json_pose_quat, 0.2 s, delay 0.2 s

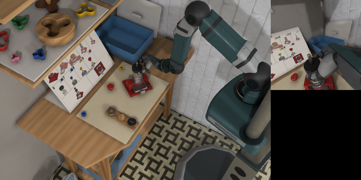R 606 125 167, 48 63 -61, 79 -61 0, 35, tips 14 12 124, 15 78 125, 6 45 63. Base. Camera -164 872 1426, 43 -40 -81, -69 -72 -1
{"arm": {"position": [0.606, 0.125, 0.167], "rotation": [0.197, -0.803, -0.396, -0.398], "gripper": 0.035, "thumb": [0.014, 0.012, 0.124], "index": [0.015, 0.078, 0.125], "middle": [0.006, 0.045, 0.063]}, "base": [0.000, 0.000, 0.000]}

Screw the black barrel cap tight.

{"arm": {"position": [0.607, 0.125, 0.167], "rotation": [0.197, -0.803, -0.397, -0.398], "gripper": 0.045, "thumb": [0.014, 0.006, 0.124], "index": [0.014, 0.087, 0.125], "middle": [0.006, 0.044, 0.069]}}
